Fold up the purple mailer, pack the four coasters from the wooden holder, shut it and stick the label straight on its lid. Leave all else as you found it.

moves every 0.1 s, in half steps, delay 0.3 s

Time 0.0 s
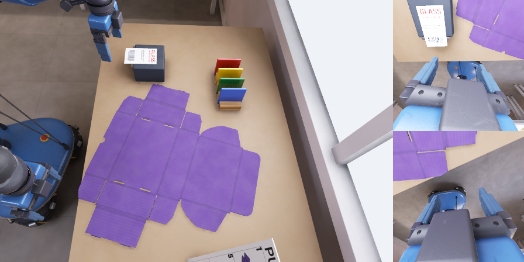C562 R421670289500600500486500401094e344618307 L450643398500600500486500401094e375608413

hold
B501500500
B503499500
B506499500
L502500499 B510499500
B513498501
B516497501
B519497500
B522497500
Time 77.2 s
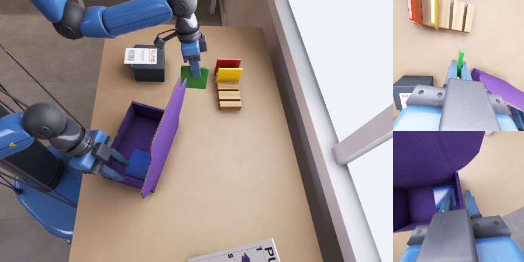C562 R469661305555582485473500404032e363625286 L514655388524596483500483402012e426622400

L426488423480514502500
L439486410480514502500
L452486403480512502500
L458488399480512502500
L462490397479512503500
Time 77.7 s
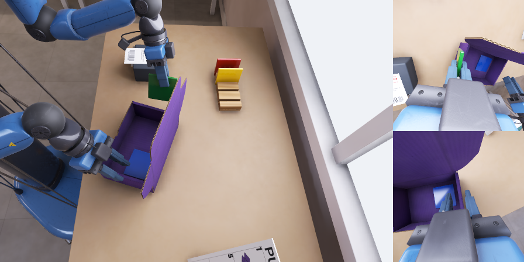C562 R469661305555582485473500404032e363625286 L489652369519591463488464407012e404627400

L468496396479512503500
L473502396482512501500
L477506400488506500500
L483508410
L490504446
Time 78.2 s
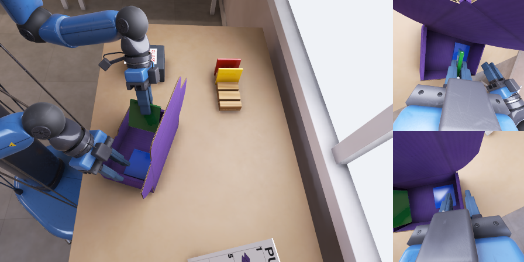C562 R469661305555582485473500404032e363625286 L480651341512583446479449417012e402627399

L496498481
hold
hold
L504534491500502500507
L506570483
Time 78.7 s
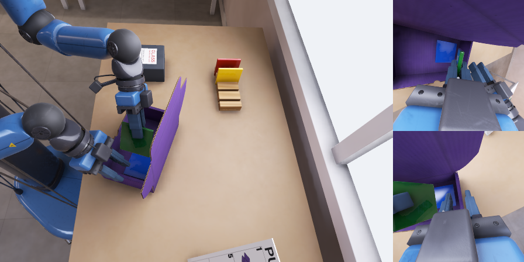C562 R469661305555582485473500404032e363625286 L478653328512582444478447418012e403627397

L507578480
L506570483
L505554485
L504538491498500501518
L501520497
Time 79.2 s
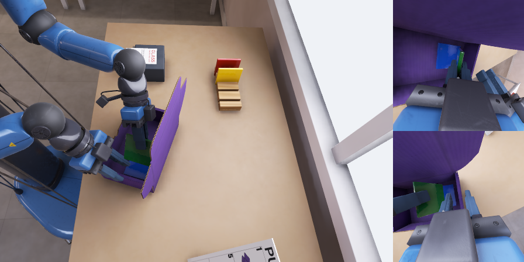C562 R469661305555582485473500404032e363625286 L479667325511582444478447418012e403627397

hold
hold
L498500501502500499540
L501506509500500500540
L504510516500500500530
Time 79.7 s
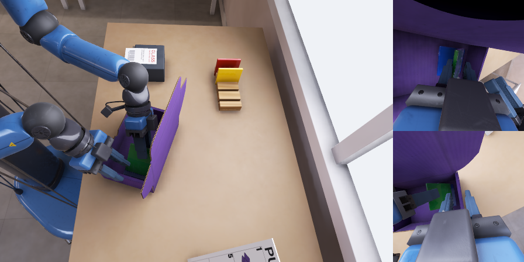C562 R469661305555582485473500404032e363625286 L480674323511582443478447418030e404627396

L506512522
L506514522
L506514522
L506512519
L504506511
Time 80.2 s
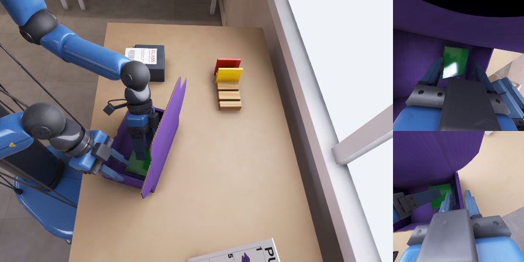C562 R469661305555582485473500404032e363625286 L481677328511582444478447418074e403627397

hold
L500500500
hold
L500492500500500500462
L501456506
L504422516
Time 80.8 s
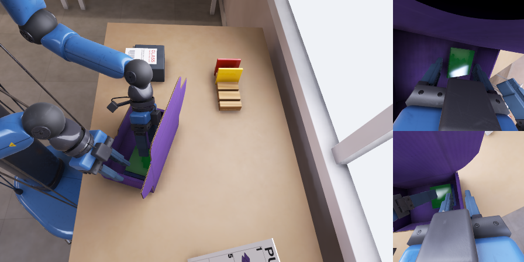C562 R469661305555582485473500404032e363625286 L482678330511582444478447418074e403627397

L511420540506496499500
L518438563512492498500
L523466584515490498500
L526490598516488500500
L528502601518488499500
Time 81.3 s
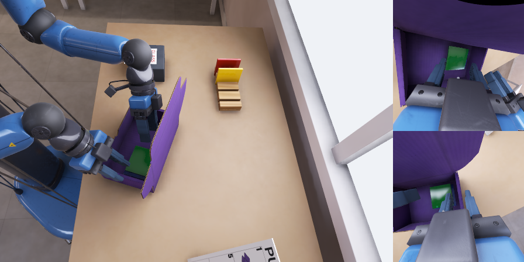C562 R469661305555582485473500404032e363625286 L484662339514584448480451415044e403627398

L528506601518490499500
L528508601518490499500
L528508601518488499500
L534506600518488499500
L545502594520488498500
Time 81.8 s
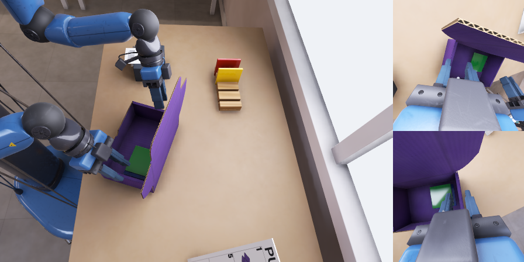C562 R469661305555582485473500404032e363625286 L492661366519591463488465407036e403627400

L564496576521488500500
L583490556518488499500
L592490544518490499500
L594492539518490499500
L595494538517488497500
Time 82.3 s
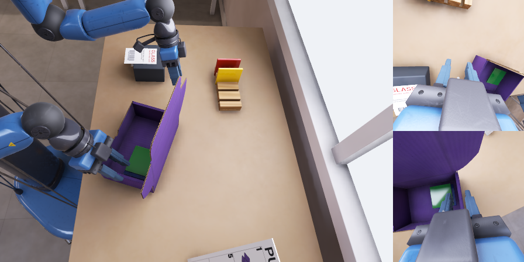C562 R469661305555582485473500404032e363625286 L506661389523595481499480402036e415625400

L595494538517488497500
L595492538517490497500
L594494536515492498500
L590494536
L581494532
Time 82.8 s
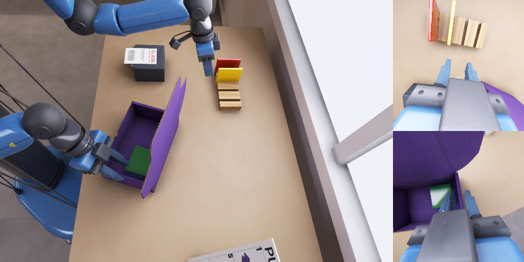C562 R469661305555582485473500404032e363625286 L533659400525597498509496400036e439616401

L548496519
hold
L498500501
hold
L500504500
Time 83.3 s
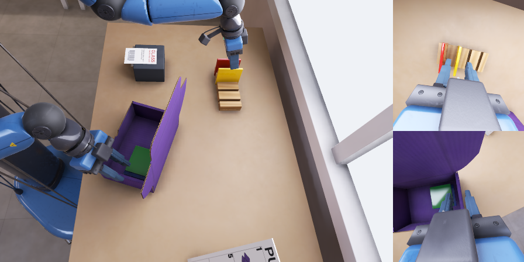C562 R469661305555582485473500404032e363625286 L549658406525597502511500401036e454606402

L504532500502498499500
L507558500
L504564502
L501552502
L498528501
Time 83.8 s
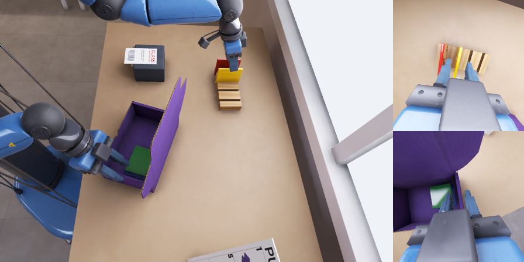C562 R469661305555582485473500404032e363625286 L549663406525597503511500401036e454606402

L499508498501500497500
hold
L500498500500500500464
hold
hold
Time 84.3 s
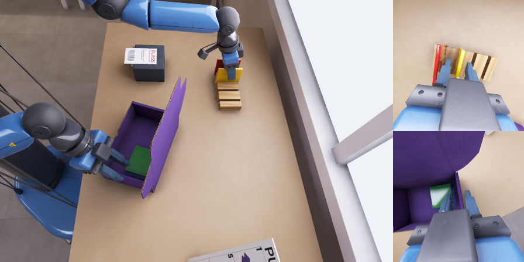C562 R469661305555582485473500404032e363625286 L550673406526596504511501401036e455605402

hold
hold
hold
hold
hold
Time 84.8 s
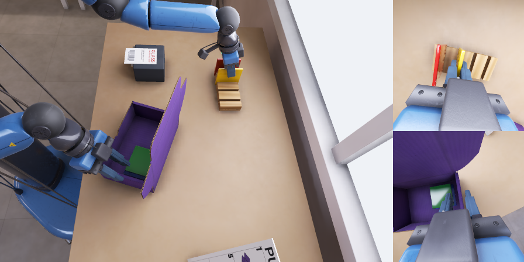C562 R469661305555582485473500404032e363625286 L550673406526596503511500401012e455605402

L500458500
L495420499
L470420487
L439440475498500501500
L417464467491504501500
L402482462485510502500
L397492460483512503500
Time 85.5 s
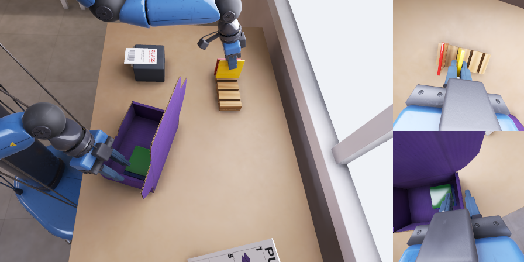C562 R469661305555582485473500404032e363625286 L547660405526596503511500401012e452608402

L397492457483512503500
L400492454480514502500
L401490448480514502500
L402486446481512504500
L403484443481512504500
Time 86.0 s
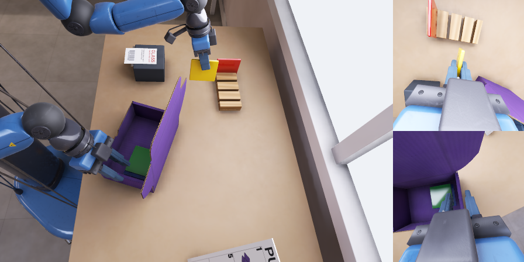C562 R469661305555582485473500404032e363625286 L521654395525596490504488401012e430621401

L409486437480514502500
L415488429480514502500
L427492417480512502500
L444498406480512502500
L461504396480514502500
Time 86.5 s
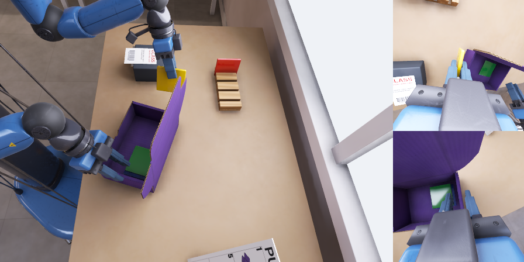C562 R469661305555582485473500404032e363625286 L493651377521592468491469405012e405627400

L472506391480514502500
L479506390481512504500
L480506389483510503500
L482508395489506502500
L484506408
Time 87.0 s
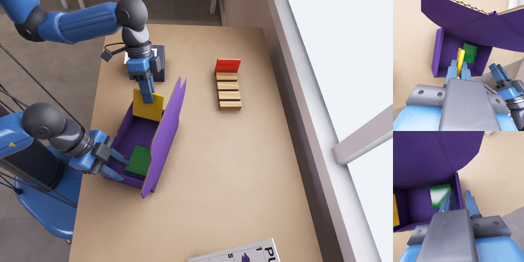C562 R469661305555582485473500404032e363625286 L481652350515586451481453414012e400627399

L489500444497502499500
L495498480
hold
hold
L503530494498500501507
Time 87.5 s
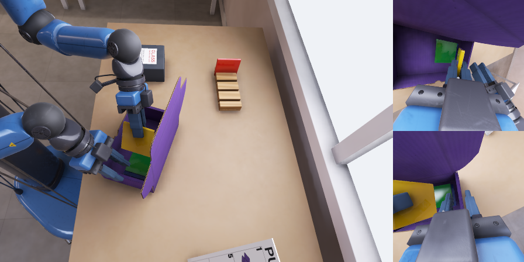C562 R469661305555582485473500404032e363625286 L478653328512582445478448417012e403627397

L507562484
L507570480
L506562483
L505548488
L505532493499500498518
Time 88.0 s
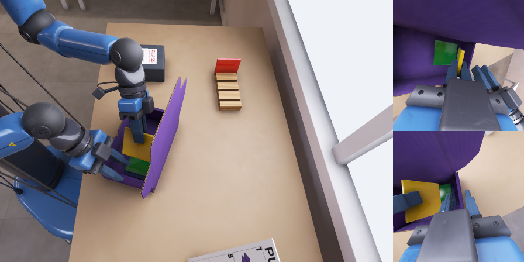C562 R469661305555582485473500404032e363625286 L479660326512582444478447418012e403627397

L502514496
hold
L498500501
L499502503501500502540
L501506509501500502540
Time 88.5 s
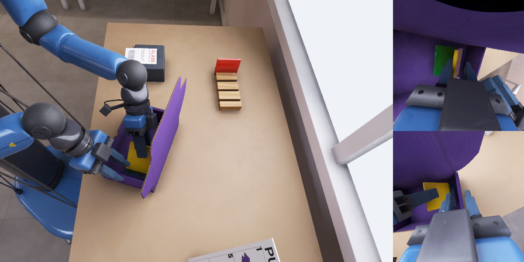C562 R469661305555582485473500404032e363625286 L480672323512582444478447418030e404627396

L504510516500500500530
L506514522
L506514522
L506512522
L505512520
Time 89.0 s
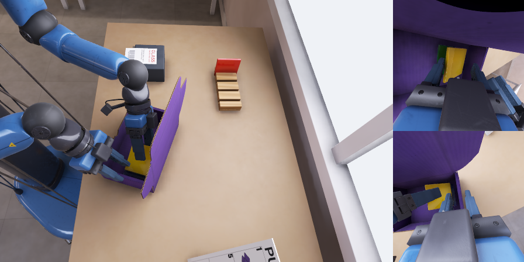C562 R469661305555582485473500404032e363625286 L481673325512582444478447418073e404627396

L502508512
hold
hold
hold
L503456505500500500462
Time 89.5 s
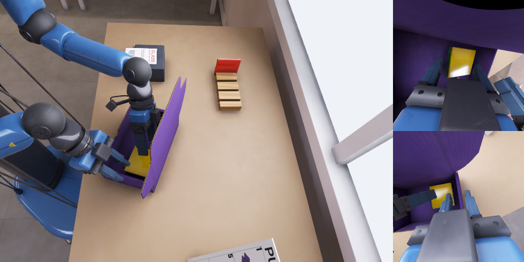C562 R469661305555582485473500404032e363625286 L482677331512582444478447418074e403627397

L505416518
L514420545506496499500
L524446569512492500500
L530476589516490500500
L535500597518488499500
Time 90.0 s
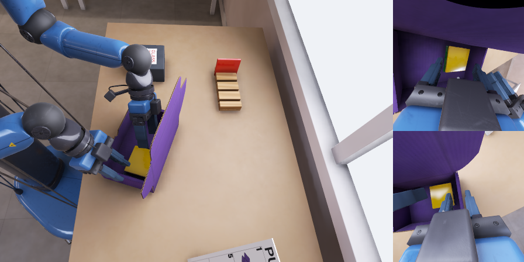C562 R469661305555582485473500404032e363625286 L484664335513583445479449417074e403627398

L535508602518488499500
L535508605518490499500
L532502604517490497500
L532496604517488497500
L535492605520488498500
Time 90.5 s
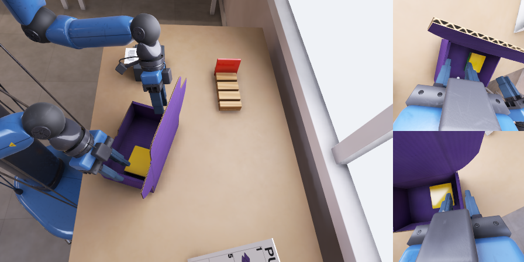C562 R469661305555582485473500404032e363625286 L492662362518590460487462408036e405627399

L540488602520488498500
L549490594518488499500
L563492586518488499500
L577494574520488498500
L586496561520488498500
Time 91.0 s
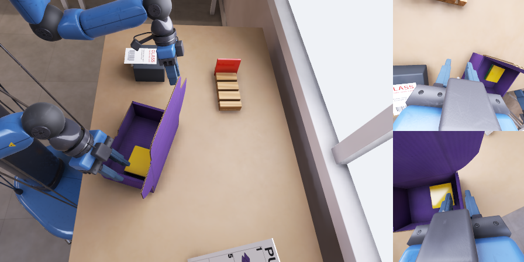C562 R469661305555582485473500404032e363625286 L502660389523595477497477403036e412626401

L593498553518490499500
L595498549518490499500
L595496549517490497500
L594496548514490497500
L590498545
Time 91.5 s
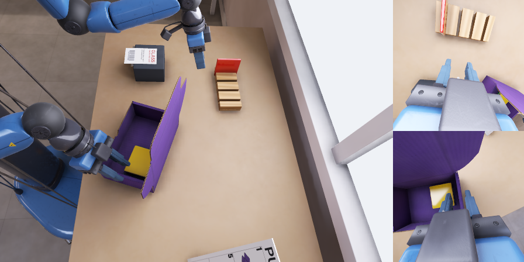C562 R469661305555582485473500404032e363625286 L523659405525597493506491401036e428621403

L581498541
L549498525502500499500
hold
L500498500
hold
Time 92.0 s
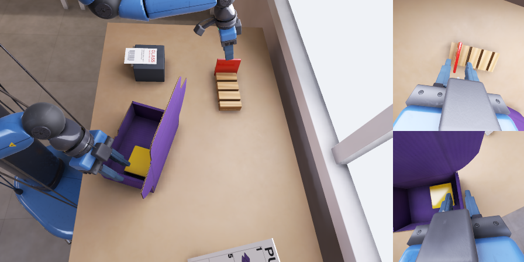C562 R469661305555582485473500404032e363625286 L547659417526597502511499401036e451608407

hold
hold
L505532501
L509562499
L506564499
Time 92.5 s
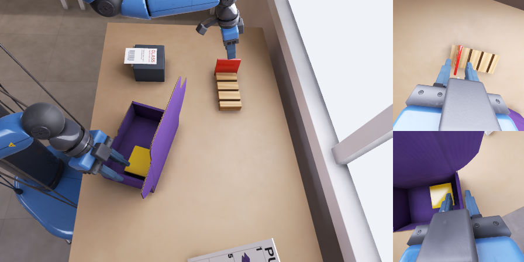C562 R469661305555582485473500404032e363625286 L547658418526597503511500401036e453607407

L502552499500500500500
L498530501
hold
L500500500
L500500500500500500464
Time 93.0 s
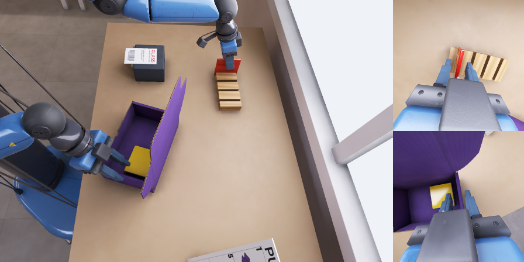C562 R469661305555582485473500404032e363625286 L548672418525597503511500401036e454605407

hold
hold
hold
hold
hold
hold
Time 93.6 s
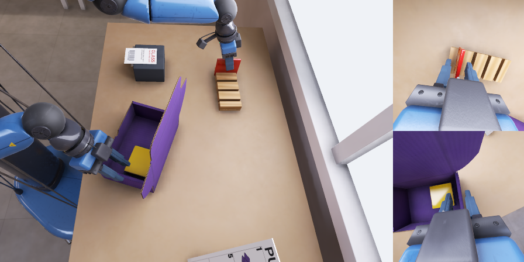C562 R469661305555582485473500404032e363625286 L548673418526597503511500401021e455605407

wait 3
L500458500
L495420496
L473420481
L444440463
L423464450492504502500
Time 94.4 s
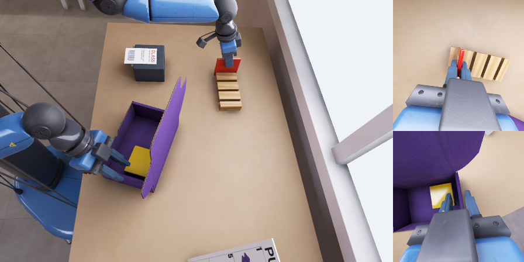C562 R469661305555582485473500404032e363625286 L549667418526597503511500401012e453606407

L410484443485510502500
L405494439482512501500
L404494437480512502500
L404494437481512504500
L404494437481512504500
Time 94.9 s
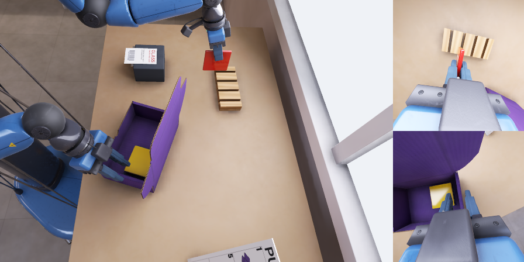C562 R469661305555582485473500404032e363625286 L530656405526597495507493400012e435618403

L406494436480514502500
L408492433480514502500
L415492424480512502500
L425492414480512502500
L440490403480514502500
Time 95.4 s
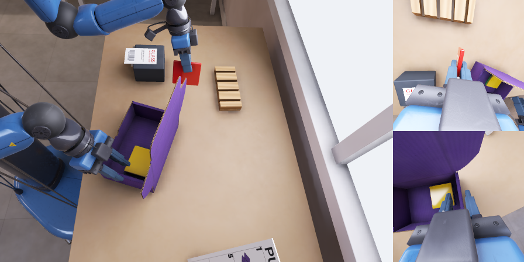C562 R469661305555582485473500404032e363625286 L507654390523595477497477403012e418624401

L452488396480514502500
L459488392480512502500
L462488390480512502500
L465492391480512502500
L466498393482510501500
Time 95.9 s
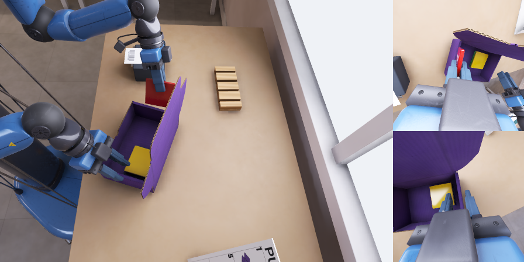C562 R469661305555582485473500404032e363625286 L488652362517589457485459410012e403627399

L468504396489506502500
L474510407
L486506443497502499500
L495502482
L499498498498500501500
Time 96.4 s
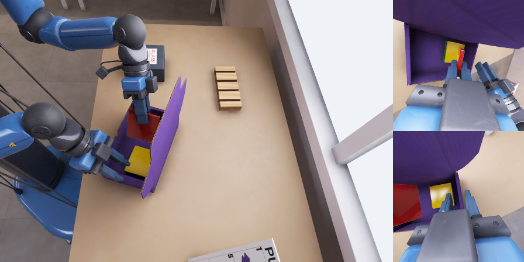C562 R469661305555582484473500404032e363625286 L480651336512583445479448417012e402627398

hold
hold
L504530491500500500507
L506560483
L507566480
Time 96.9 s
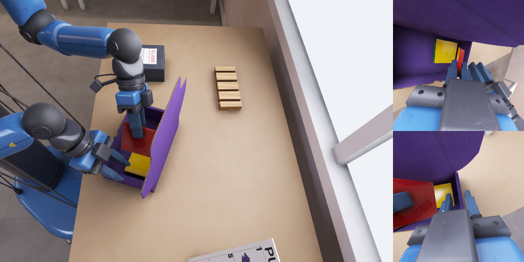C562 R469661305555582485473500404032e363625286 L478652328512582444478447418012e403627397

L506558483
L505544488
L502532492500500500518
L500516496
hold
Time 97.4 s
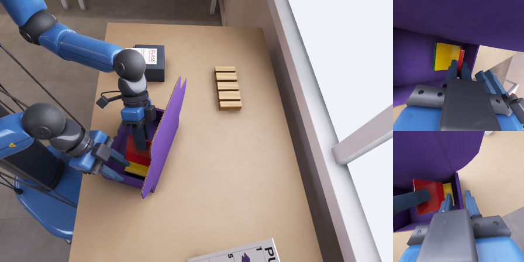C562 R469661305555582485473500404032e363625286 L480667324511582444478447418012e404627396

hold
L499500503500500500540
L502506511500500500540
L505510518500500500530
L506512522
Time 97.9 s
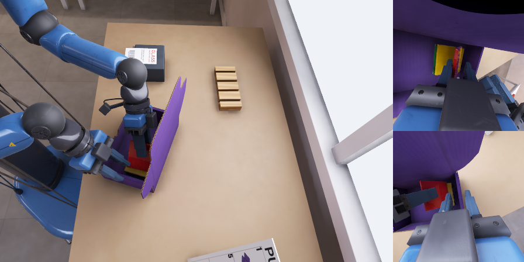C562 R469661305555582485473500404032e363625286 L480670323512582444478447418037e404627396

L505514520
L505514520
L506512519
L504508511
L500502504
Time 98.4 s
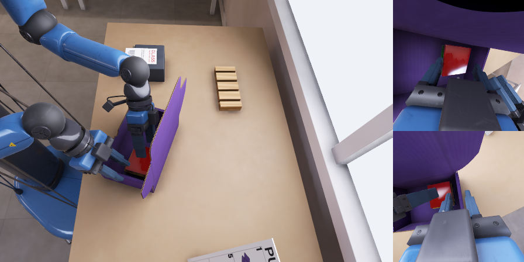C562 R469661305555582485473500404032e363625286 L481673328511582444478447418074e403627397

hold
hold
L501456509500500500482
L496416521
L469424538
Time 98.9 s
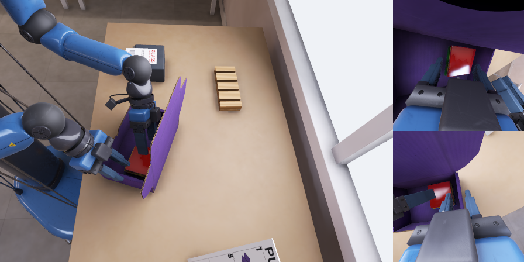C562 R469661305555582485473500404032e363625286 L482675330511582444478447418074e403627397

L446450547
L460474530
L485492511
hold
hold
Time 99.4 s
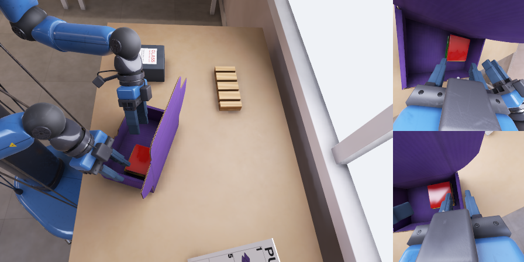C562 R469661305555582485473500404032e363625286 L474659339512582444478447418056e395627401

hold
hold
hold
hold
hold
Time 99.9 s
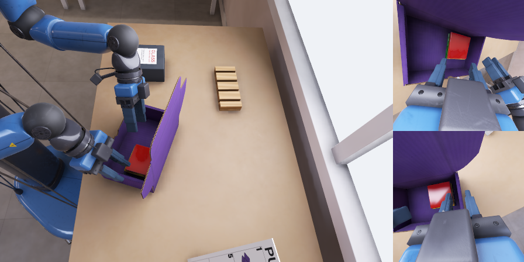C562 R469661305555582485473500404032e363625286 L474659339511582444478447418056e395627401

L500500500 B496500500
B483500499
B469500498
B461500498
B463500498
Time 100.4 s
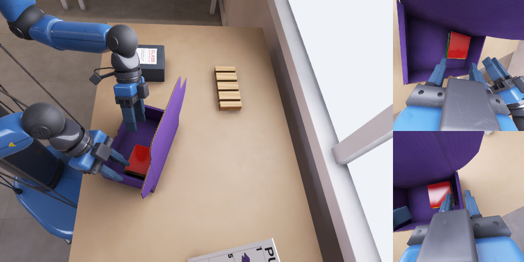C562 R468661305555582485473500404032e362625286 L473659339511582444479447418056e394627401

B475500499
hold
hold
hold
hold
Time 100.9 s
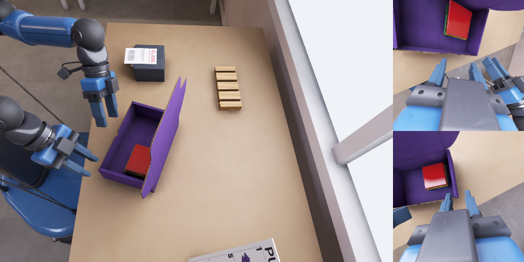C562 R448660307556581484473500404032e344625289 L453658341512582444477447418056e377627403

hold
hold
hold
hold
L508504498500500500500
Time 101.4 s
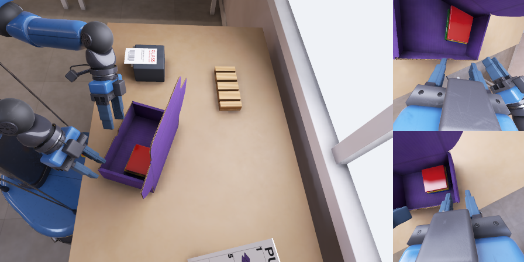C562 R451661306555582484473500404032e345625288 L456659341511582444478447418056e378627403

hold
R508496493500496500524 L509496508500502500500 B500500500
R520484479498488501500 L530488529501506497500
R530478471499478503500 L546484540502514492500
R532482475500470504500 L548486539505524488500
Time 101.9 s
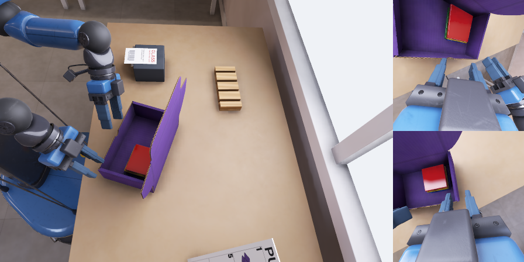C562 R452661306555582485474500403032e345625289 L458659341511582444477447418056e378627403

R531488478499466505500 L544490532506530487500
R529488479497466506500 L540490530507530484500
R525486479499466505500 L538490531507530484500
R522486478498464504500 L535488533507530484500
R522486478498464504500 L532488532505530485500
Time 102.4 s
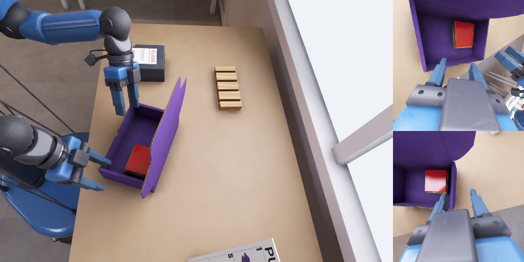C562 R460656299554584499502498400056e351626295 L469655351508583445454454424056e389626400

R523486480499464505500 L532488532505530485500
R526486481499464505500 L537488532507530484500
R528486480498466504500 L538490534507530484500
R527486478499466505500 L535490533505532485500
R525486479499464505500 L536488530505530485500
